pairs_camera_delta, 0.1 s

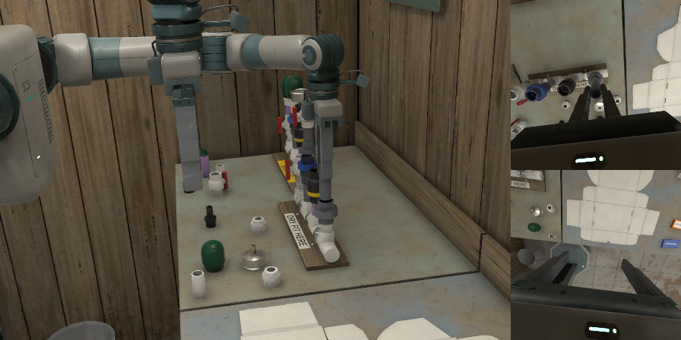R -91 -9 843, 6 93 36, 11 35 -93, 128. L 152 1 1278, 6 93 35, 14 34 -93, 25. Base. Camera 682, -6 -93 -36

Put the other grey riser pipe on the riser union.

R: position x=+0 y=+0 z=+0 | L: position x=+1 y=+14 z=+6 grip=-25 | base forward=+0 left=+0 turn_left=+0.0
